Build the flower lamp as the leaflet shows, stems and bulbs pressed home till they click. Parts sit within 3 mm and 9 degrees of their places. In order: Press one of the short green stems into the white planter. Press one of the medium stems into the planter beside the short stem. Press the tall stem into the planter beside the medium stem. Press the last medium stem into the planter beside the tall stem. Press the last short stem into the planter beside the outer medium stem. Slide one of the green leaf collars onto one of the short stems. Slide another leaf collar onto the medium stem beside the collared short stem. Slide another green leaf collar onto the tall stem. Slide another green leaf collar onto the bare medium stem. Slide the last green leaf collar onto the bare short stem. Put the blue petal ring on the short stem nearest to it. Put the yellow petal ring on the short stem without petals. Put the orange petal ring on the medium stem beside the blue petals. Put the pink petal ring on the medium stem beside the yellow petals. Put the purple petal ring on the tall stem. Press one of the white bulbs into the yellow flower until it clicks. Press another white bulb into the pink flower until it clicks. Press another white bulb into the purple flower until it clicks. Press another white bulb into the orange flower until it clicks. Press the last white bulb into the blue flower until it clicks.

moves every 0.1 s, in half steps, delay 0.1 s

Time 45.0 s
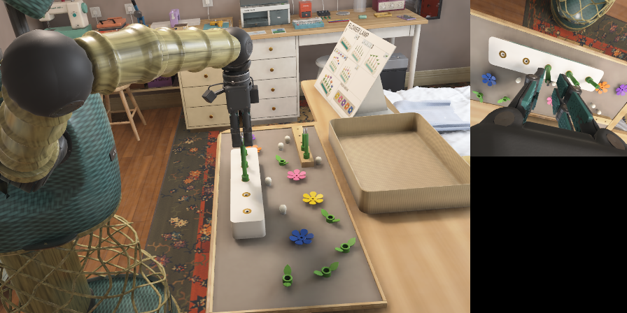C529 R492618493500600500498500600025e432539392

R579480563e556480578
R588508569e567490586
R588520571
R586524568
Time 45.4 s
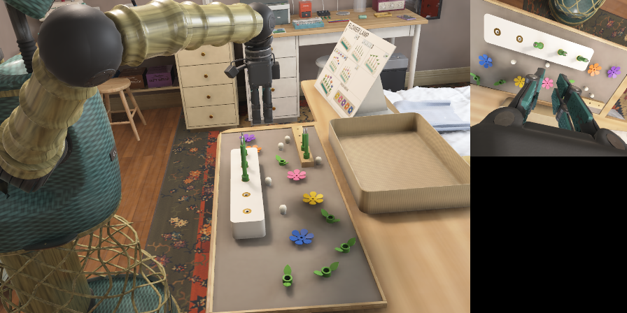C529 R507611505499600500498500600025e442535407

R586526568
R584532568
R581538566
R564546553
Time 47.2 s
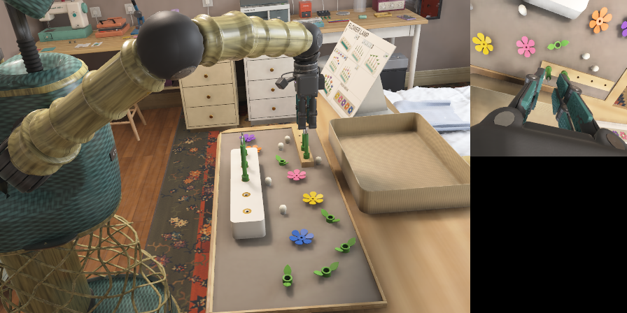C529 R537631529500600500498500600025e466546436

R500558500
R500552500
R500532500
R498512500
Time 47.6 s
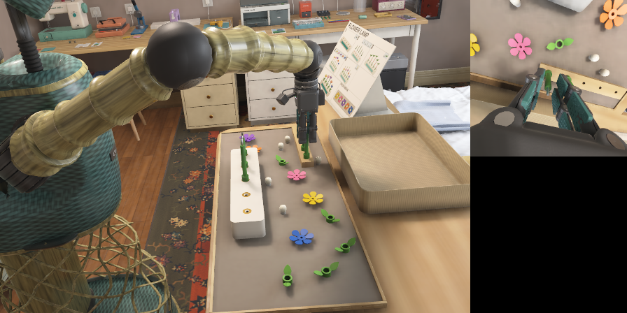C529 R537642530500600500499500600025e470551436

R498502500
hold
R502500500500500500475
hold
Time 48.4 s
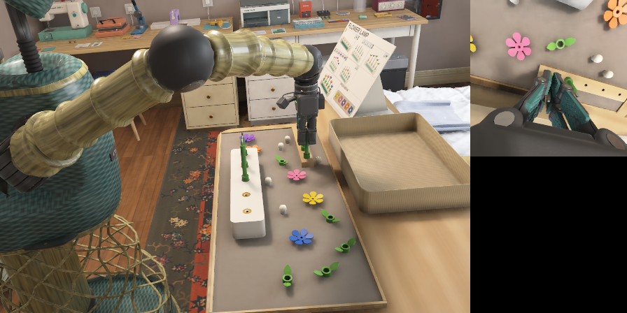C529 R537644529500600500499500600004e470551436

hold
R500478500e491486503
R498454498
R484438485
R469438467
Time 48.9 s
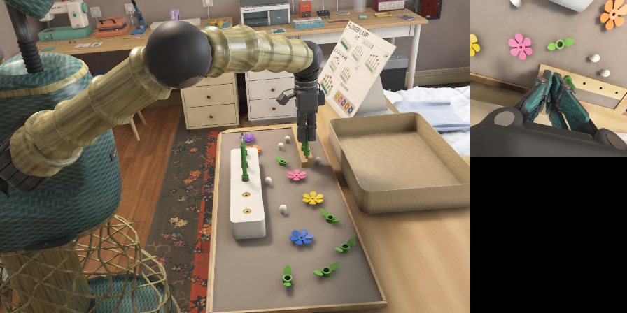C529 R537640529500600500498500600003e468549436

R454452444
R442468430
R435482423
R434490421e444486420
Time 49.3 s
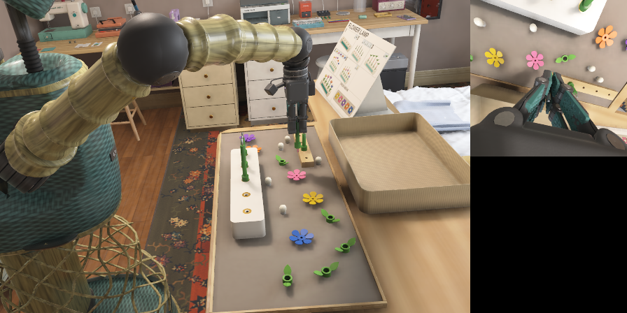C529 R527629518501600500498500600003e459543423

R433492423e442488422
R433490423e440496421
R434492421e436502421
R434494421
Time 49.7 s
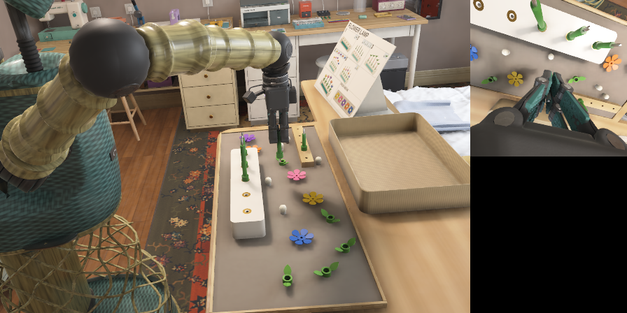C529 R513627502501600501498499600003e446541405

R437494427
R442494432
R449498439
R456504448
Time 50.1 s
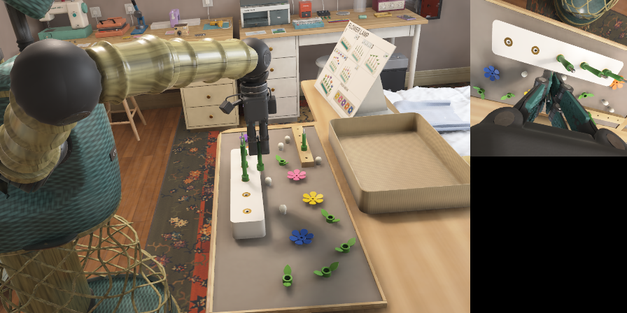C529 R500626485501600501498499600003e432544388

R466512460
R476514472
R484516483
R493512493
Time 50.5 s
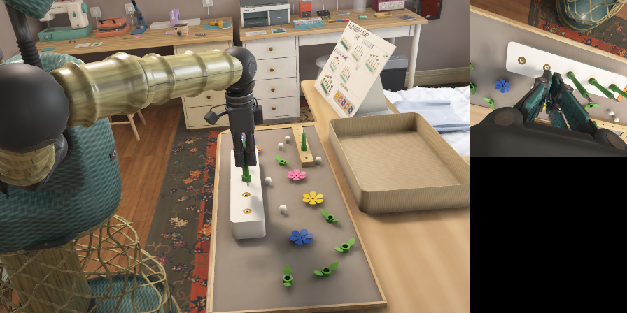C529 R492628476500600500498500600003e424548379

R498508500
hold
hold
hold
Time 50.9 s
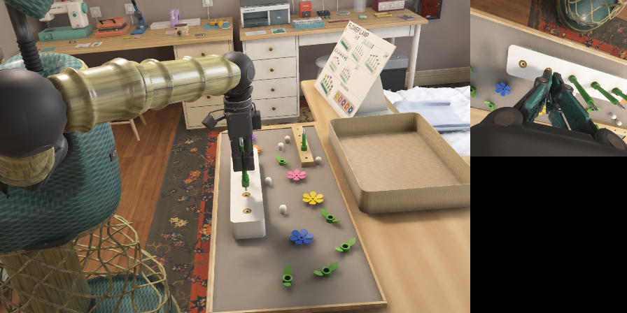C529 R491630475500600500498500600003e424549378

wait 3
R500506500
R498516500
R498520502
R500520502
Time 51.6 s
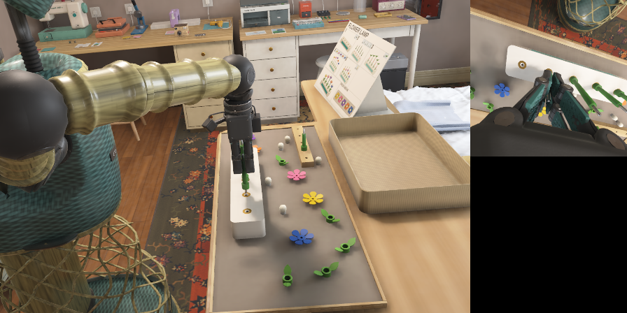C529 R491632475500600500498500600003e424549378

R500522500
R500524500
R500522500
R500520502
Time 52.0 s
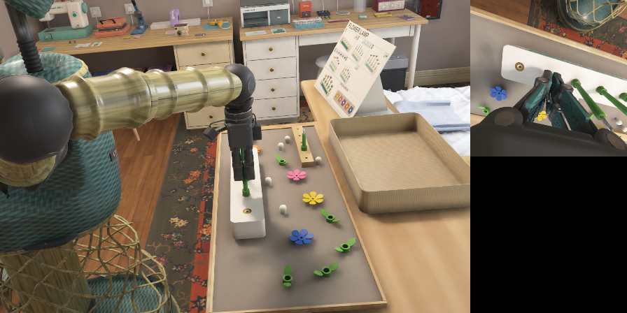C529 R491636475500600500498500600003e426551378

R500520502
R500518502
R500508502
R500498502
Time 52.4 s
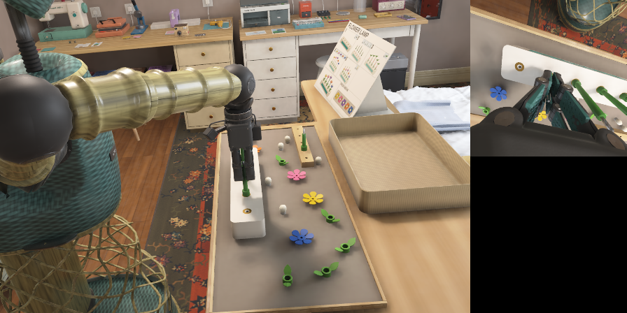C529 R491636475500600500499500600003e426551378

R500496502
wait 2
R500498502
R500500502500500500519
hold
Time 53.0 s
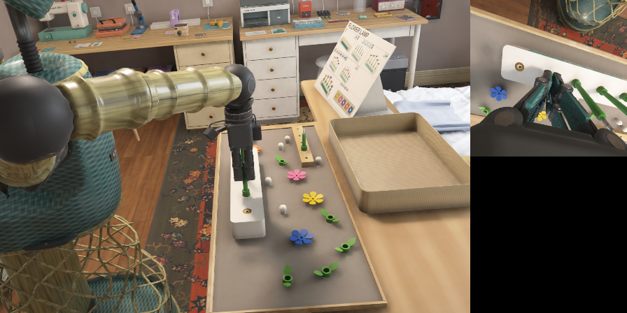C529 R491636475500600500499500600003e426551378

R500502502
hold
hold
hold
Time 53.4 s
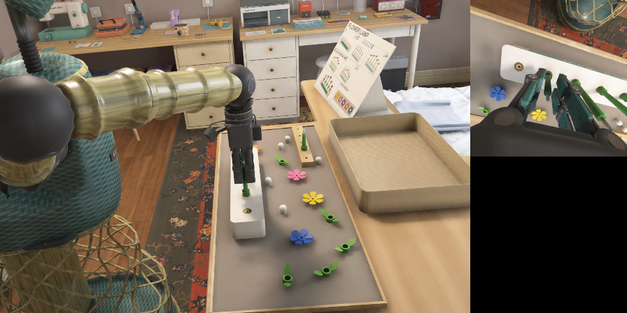C529 R491637475500600500499500600025e426551378

hold
R500468502
R500436502
R500410502
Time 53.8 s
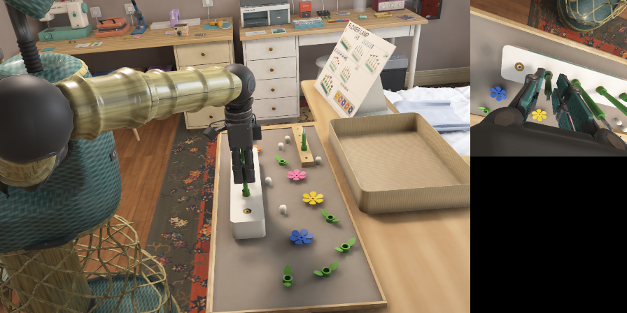C529 R491635475500600500499500600025e425550378

R503404507
R518410525
R533426548
R547462570
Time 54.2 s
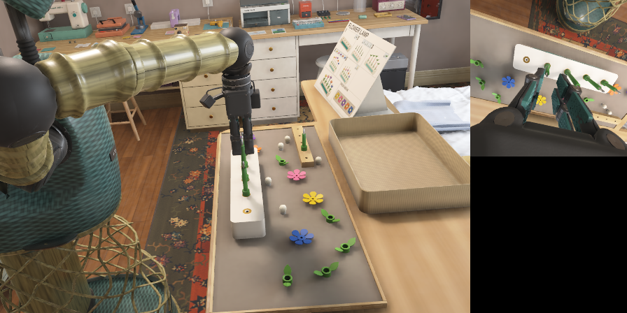C529 R493615477500600501499499600025e422544381

R556498582
R557522584e570476582
R558532582
R557534584
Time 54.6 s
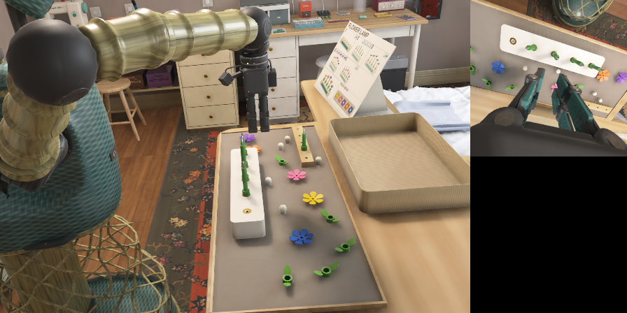C529 R504611493500600500498500600025e434537397

R557534584
R557536584
R555536584
R555536584
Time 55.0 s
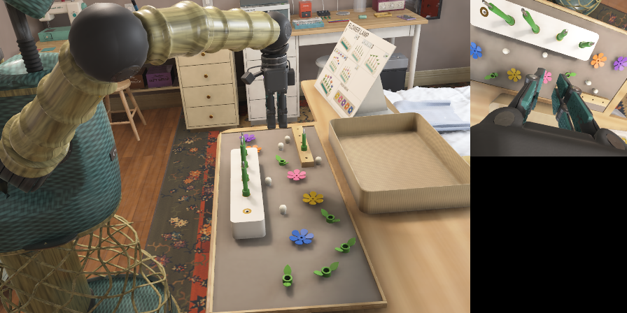C529 R516618511499600500499500600025e449537415

R558536582e555514586
R556536580
R552534577
R546536566
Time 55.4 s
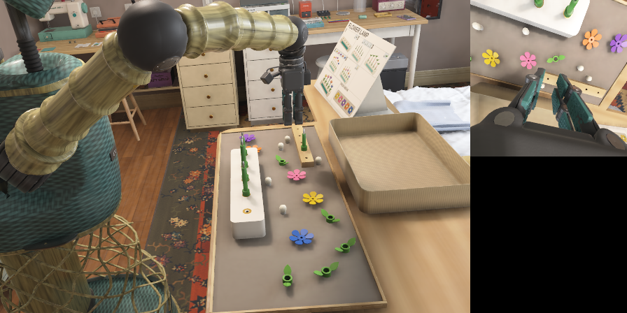C529 R528625529499600500499500600025e462540433

R536536552
R523530536
R513524520
R505514507
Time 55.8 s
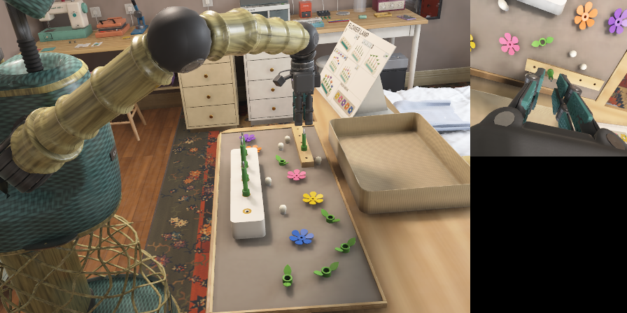C529 R536632541499600500499500600025e469546445

hold
R500502500
hold
hold
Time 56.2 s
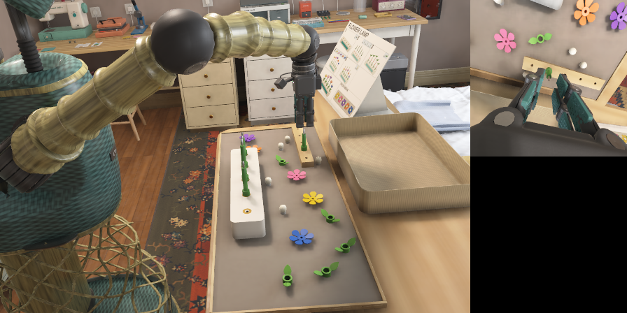C529 R537634542500600500499500600025e470547446

hold
hold
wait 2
R500510502
R500522502
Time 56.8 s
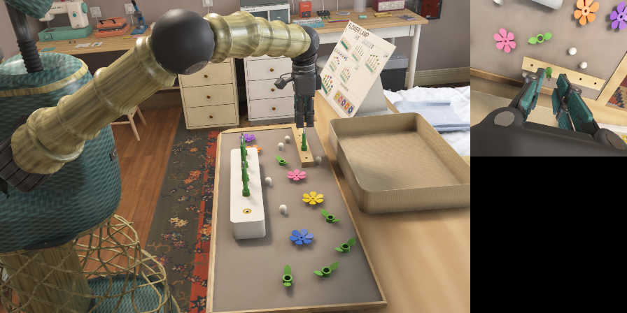C529 R537634542500600500499500600025e470547446

R500542502e507510505
R500554500
R498558500
R498552500
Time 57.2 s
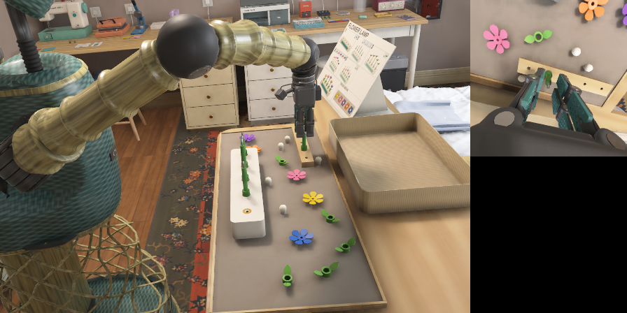C529 R537644542500600500499500600025e472549447

R500532500
R500512502
hold
hold
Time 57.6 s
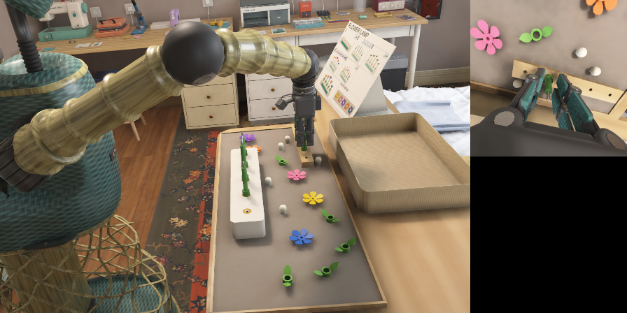C529 R536650542500600500499500600025e474553447

R500500500500500500475
hold
hold
hold
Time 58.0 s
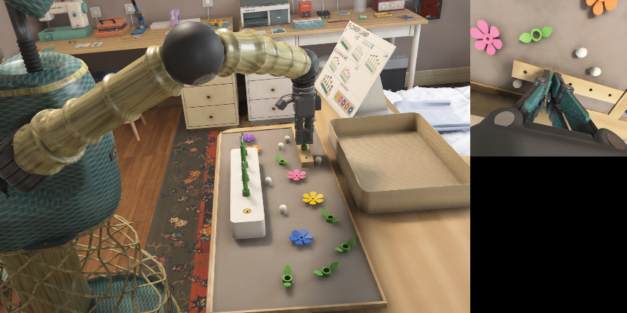C529 R536650542500600500499500600004e474553447

hold
hold
R500476500
R498452500
R493428491e478466488
